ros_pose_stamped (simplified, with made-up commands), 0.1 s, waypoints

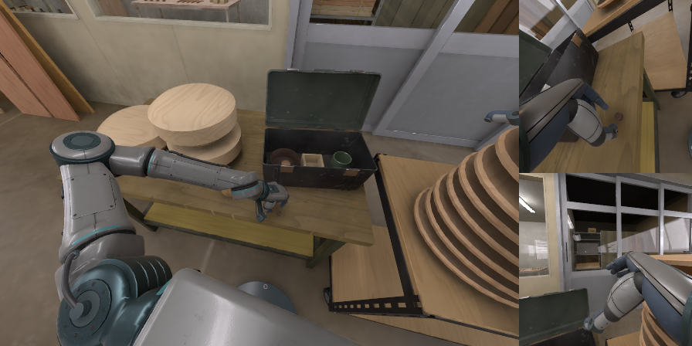R 486 -251 530, 69 52 -51, 72 -40 56, 93, tips 15 -10 122, 21 103 119, 4 105 123, -13 105 119, -28 102 98. L 416 66 66, -1 -1 -100, -72 70 0, 16, tips 15 -23 122, 15 -71 123, 6 -37 87, -8 -32 78, -19 -32 71. Camera 120 26 643, 58 21 -79, 34 -94 0
right_pose: {position: {x: 0.4860, y: -0.2509, z: 0.5299}, orientation: {x: 0.677, y: 0.546, z: 0.494, w: 0.016}}
right_gripper: {position: 0.0931}
right_thumb: {thumb_x: 0.0148, thumb_y: -0.0097, thumb_z: 0.1220}
right_index: {index_x: 0.0213, index_y: 0.1034, index_z: 0.1191}
right_middle: {middle_x: 0.0039, middle_y: 0.1051, middle_z: 0.1229}
right_ring: {ring_x: -0.0126, ring_y: 0.1054, ring_z: 0.1195}
right_little: {little_x: -0.0283, little_y: 0.1015, little_z: 0.0984}
left_pose: {position: {x: 0.4161, y: 0.0664, z: 0.0662}, orientation: {x: 0.388, y: -0.922, z: 0.003, w: 0.006}}
left_gripper: {position: 0.0157}
left_thumb: {thumb_x: 0.0152, thumb_y: -0.0232, thumb_z: 0.1218}
left_index: {index_x: 0.0151, index_y: -0.0712, index_z: 0.1229}
left_middle: {middle_x: 0.0062, middle_y: -0.0367, middle_z: 0.0872}
left_ring: {ring_x: -0.0084, ring_y: -0.0317, ring_z: 0.0781}
left_little: {little_x: -0.0186, little_y: -0.0323, little_z: 0.0706}

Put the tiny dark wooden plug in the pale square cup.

right_pose: {position: {x: 0.4865, y: -0.2512, z: 0.5296}, orientation: {x: 0.677, y: 0.546, z: 0.493, w: 0.016}}
left_pose: {position: {x: 0.4251, y: 0.0558, z: 0.0297}, orientation: {x: 0.389, y: -0.921, z: 0.003, w: 0.006}}
left_gripper: {position: 0.0154}
left_thumb: {thumb_x: 0.0144, thumb_y: -0.0233, thumb_z: 0.1214}
left_index: {index_x: 0.0148, index_y: -0.0716, index_z: 0.1228}
left_middle: {middle_x: 0.0062, middle_y: -0.0368, middle_z: 0.0865}
left_ring: {ring_x: -0.0085, ring_y: -0.0315, ring_z: 0.0773}
left_little: {little_x: -0.0183, little_y: -0.0325, little_z: 0.0710}
